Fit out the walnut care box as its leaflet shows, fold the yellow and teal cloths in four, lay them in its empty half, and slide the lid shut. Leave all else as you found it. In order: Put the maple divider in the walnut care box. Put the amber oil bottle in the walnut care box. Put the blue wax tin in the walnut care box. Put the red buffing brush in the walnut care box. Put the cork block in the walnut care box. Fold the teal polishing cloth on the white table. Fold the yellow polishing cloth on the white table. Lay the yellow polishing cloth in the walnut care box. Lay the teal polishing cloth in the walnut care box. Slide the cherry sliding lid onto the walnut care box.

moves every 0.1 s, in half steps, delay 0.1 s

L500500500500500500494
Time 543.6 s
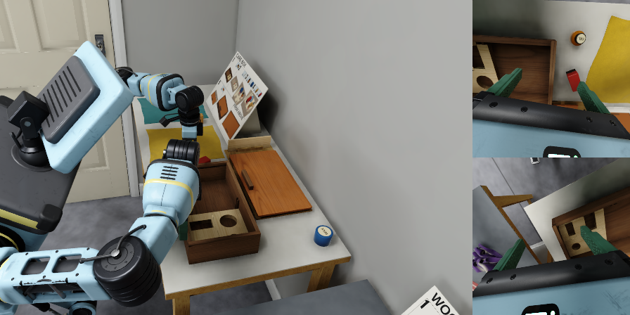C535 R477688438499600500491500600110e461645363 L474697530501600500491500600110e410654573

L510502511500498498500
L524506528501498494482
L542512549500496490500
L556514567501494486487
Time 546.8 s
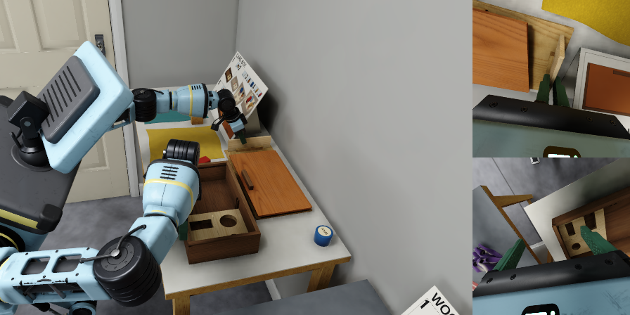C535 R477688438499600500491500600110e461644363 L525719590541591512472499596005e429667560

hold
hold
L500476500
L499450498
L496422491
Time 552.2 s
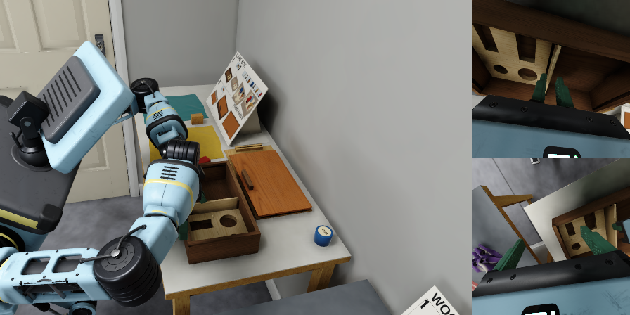C535 R477688437499600500491500600110e461644363 L488709490541591510475501597019e433653554

L444480581500524510507
L437498592499526512500
L435500594499526512506
L435502594499526512500
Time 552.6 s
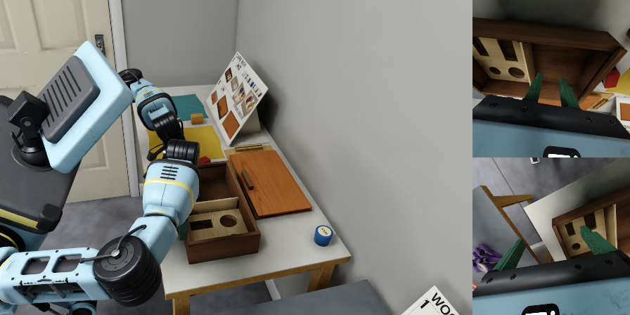C535 R477688438499600500491500600110e461644363 L477702506536593503490500600033e416653569

L436502592501526513507
L435502594503528513500
L435504594503528513506
L441518585501524513500
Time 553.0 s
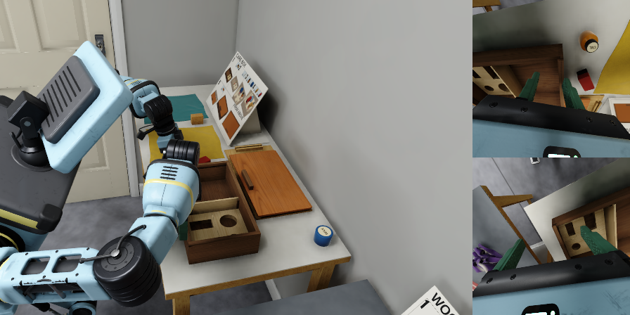C535 R477688438499600500491500600110e461644363 L461702528527596497513500599052e387661582

L450534575502522511500
L469544546503514507500
L487544520
L497528503
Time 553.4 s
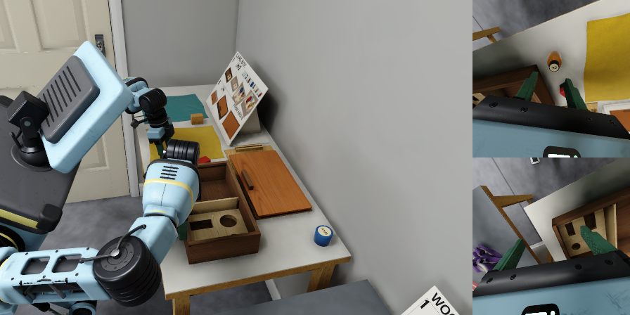C535 R477688438499600500491500600110e461644363 L452709541521598494526500597052e376666584

hold
L500502500
hold
L500502500
L502514500
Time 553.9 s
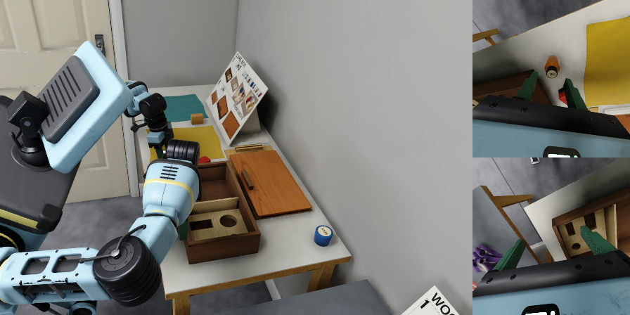C535 R477688438499600500491500600110e461644363 L452712542520598495526500597052e375666584

L504528501498500501500
L502534500
L500528500
L500516502
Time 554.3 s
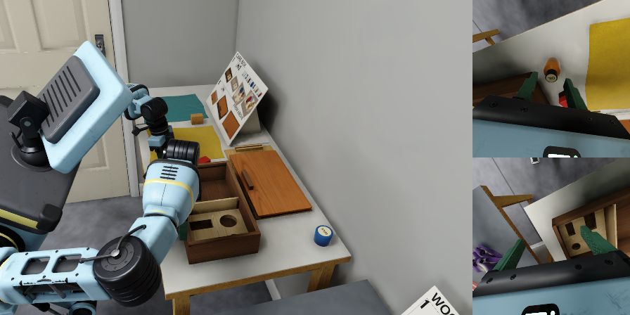C535 R477688438499600500491500600110e461644363 L453717542520598494526501597052e375667584

L500506500
hold
L500500500500500500460
L500500500500500500460
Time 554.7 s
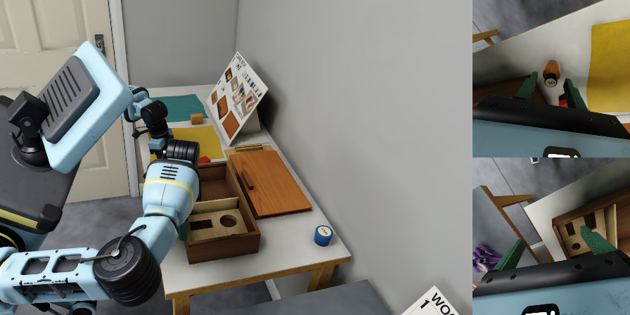C535 R477688438499600500491500600110e461644363 L453719542520598494526501597052e375667584

L500500500500500500460
L500500500500500500464
hold
hold
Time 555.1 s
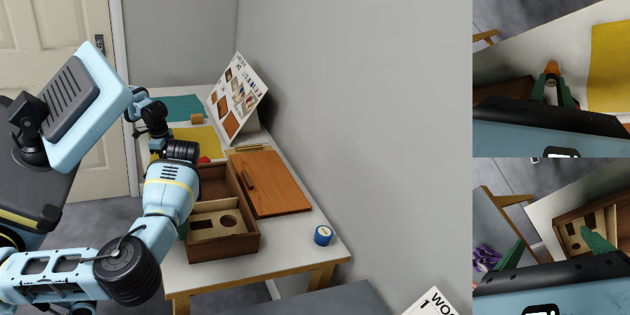C535 R477688438499600500491500600110e461644363 L453719542520598494526501597023e375667584

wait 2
L500476500
L500450500
L502422499
L506406493
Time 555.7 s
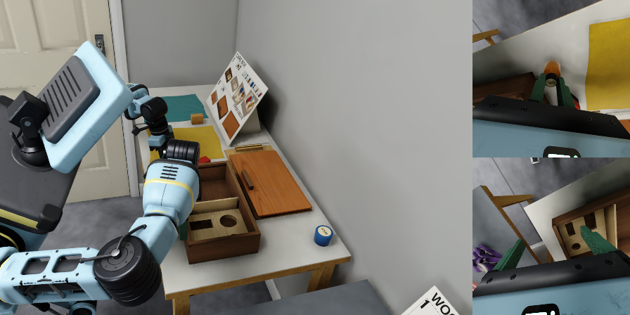C535 R477688438499600500491500600110e461644363 L452714542520598494526501597022e375667584

Re500502500 L518406475502502500500e543466493
L535418457502506500500
L551444438500512500500
L559474423500516500500
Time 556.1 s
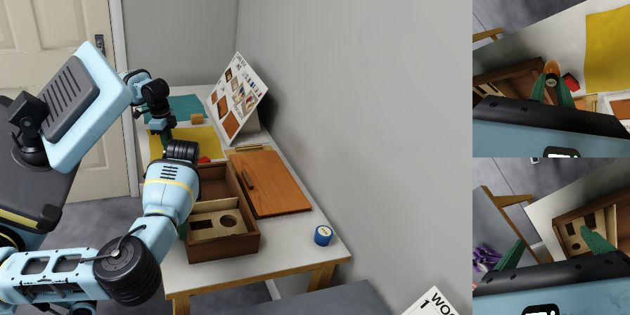C535 R477688438499600499491501600110e461645363 L456695537520598494528500596022e384660583

L565490416500518500500
L567498415498516500500e592466458
L567500413499516498500
L565500415500516498500
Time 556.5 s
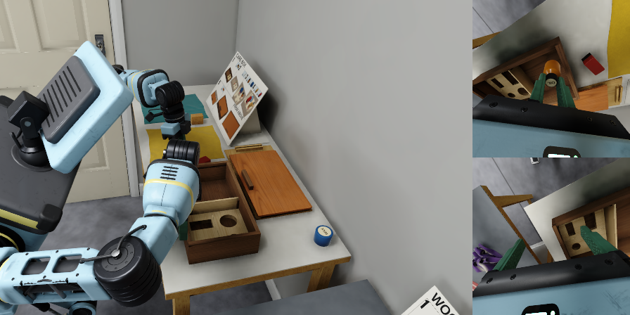C535 R477688438499600499491500600110e461645363 L470691520518598492539501592022e404653575

L565500415500516498500
L567500415500516498500
L567500415499516498500e573486433
L565500415498514500500e568486428
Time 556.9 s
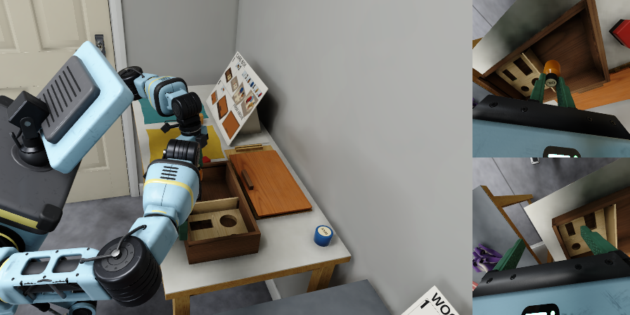C535 R477688438499600499491500600110e461645363 L484691501518598490550500587022e423649563

L565500415500514500500
L567500415500516498500
L567500415500516498500
L565502416499516498500
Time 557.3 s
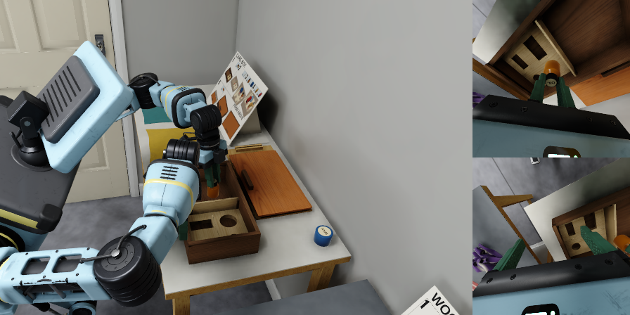C535 R477688438499600499491500600110e461645363 L499691483516598488559500580022e438647546

L564516418499518498500e544506408
L560532426500518498500
L546558443500512498500
L529576464
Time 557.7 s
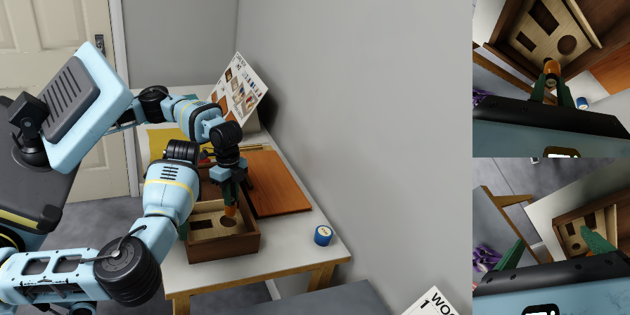C535 R477688438499600499491501600110e461645363 L512695465514598486569500572022e448649525

L516572485
L505552497
L500528502
L500510502
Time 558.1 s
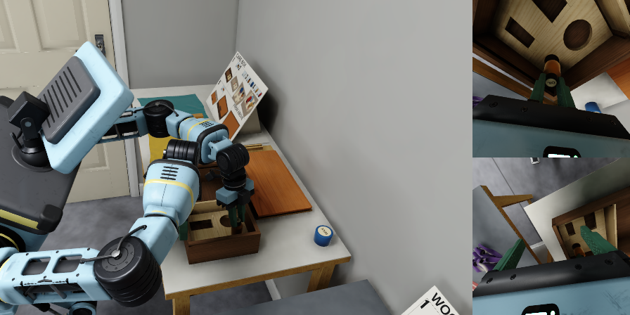C535 R477688438499600500491500600110e461645363 L516710460515598485571500571022e451658520

hold
hold
L498506500
L496514499
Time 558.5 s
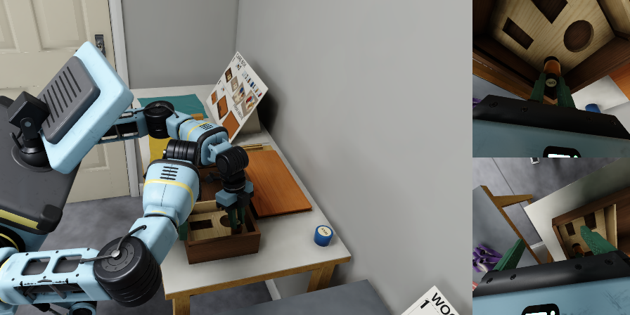C535 R477688438499600500491500600110e461645363 L516710460515598485571500571022e451658520

L496520499
L500520500e500500500
L500524500502500500500e501502496
L500524500
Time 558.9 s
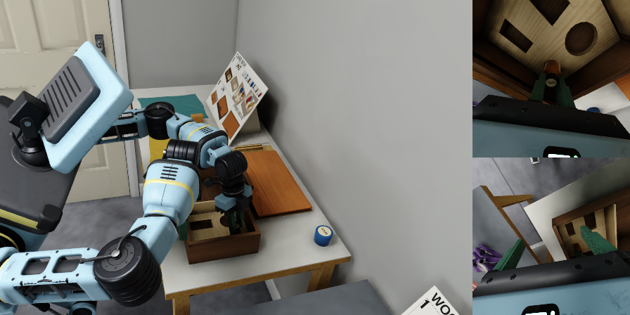C535 R477688438499600500491500600110e461645363 L516714460515598485571500571022e451659521

L500518500
L500504500500500500512
hold
hold
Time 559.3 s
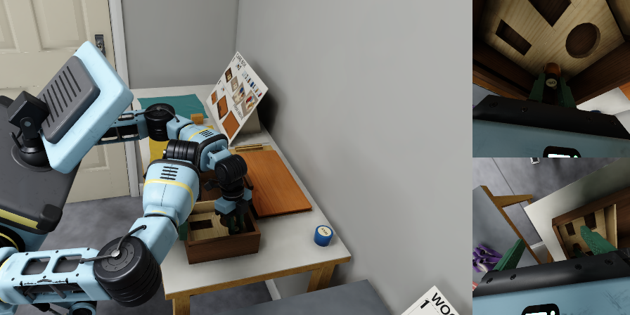C535 R477688438499600500491500600110e461645363 L516717460514598486571500571034e451661520

hold
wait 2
R518504484501500496500 L500482500
R539510466500500490493 L502462500
R560514446501502486500 L502444499
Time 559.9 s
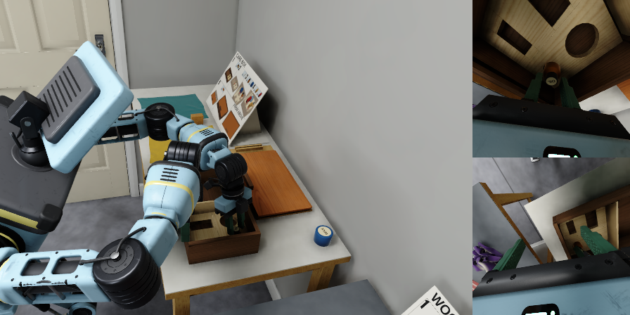C535 R480689435502600500491500600110e461645362 L516714460515598486571499571034e451660520

R573518435502500482491 L500438498
R583520427501500480500 L500442500
R583520425501502480496 L500460500
R585518425501502480500e484512447 L500478500
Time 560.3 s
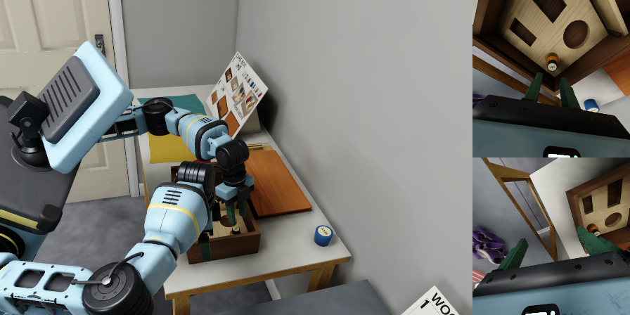C535 R498693420516599501492500600095e459649348 L516702460515598486571499571034e451654519

R585518425501500480495e484512453
R583518427501500480500e484516455
R581520426503502480496
R580518428503502480500
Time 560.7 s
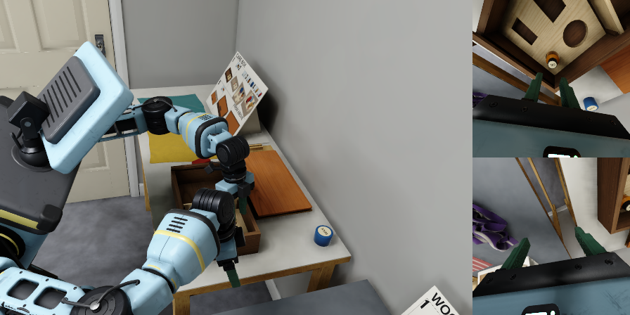C535 R514697406529596502492500600086e456652341 L516701460515598486571499571034e451654519

R577516432501502480500
R560512446500500484500
R542508462500500490500
R523504481499500494500
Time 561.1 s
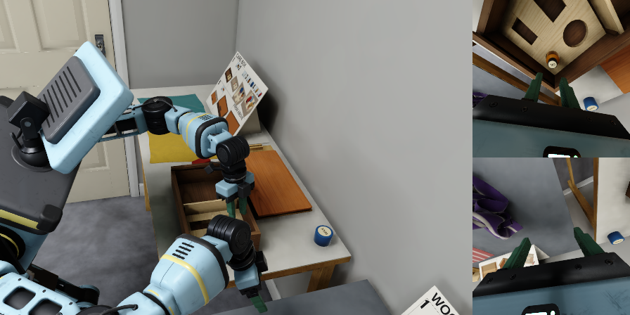C535 R530700392541591503493500600086e454656334 L516701460515598486571499571034e451654519

hold
hold
hold
hold
B504504503
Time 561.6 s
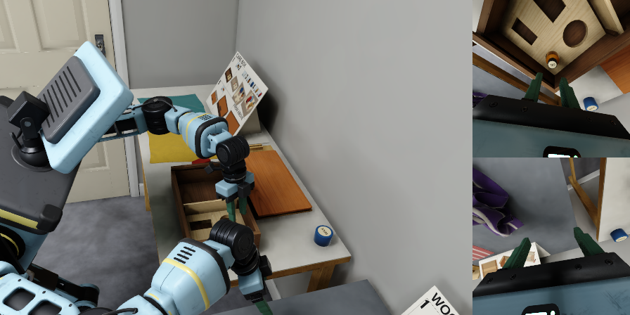C535 R531700391542591503493500600086e454657334 L516701460515598486571499571034e451654519

B510510508
B517517513
B523523517
B527528521
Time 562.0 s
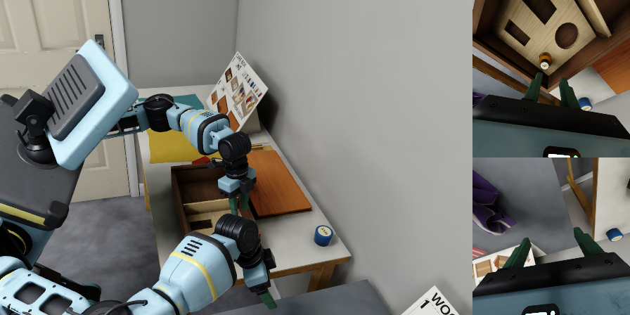C535 R535700399542591504491500600086e459657340 L518701467515598487569499572034e452654525

B531532525
B534534527
B535535527
B533535526
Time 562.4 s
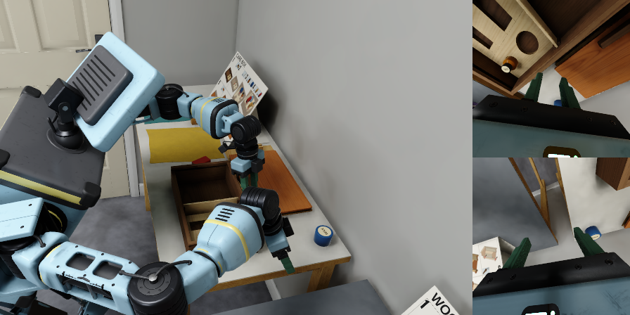C535 R548700426542591506484500599086e478657362 L527701493516598488564499577034e457654546

B531532525
B527528522
B523523518
L499500498500500500500 B517518513
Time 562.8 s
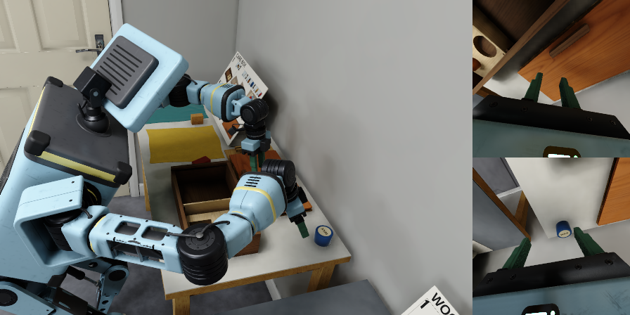C535 R561700456541591509477501597086e495657387 L535701521517598489558500582034e461654569

B511511509
hold
hold
hold
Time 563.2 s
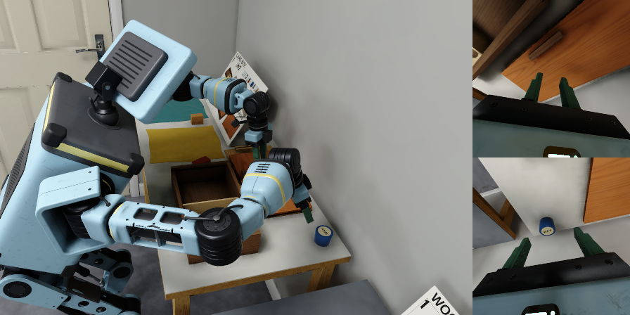C535 R565701468541591510474501597086e501657397 L537701533517598489555500583034e462654578

hold
hold
hold
hold
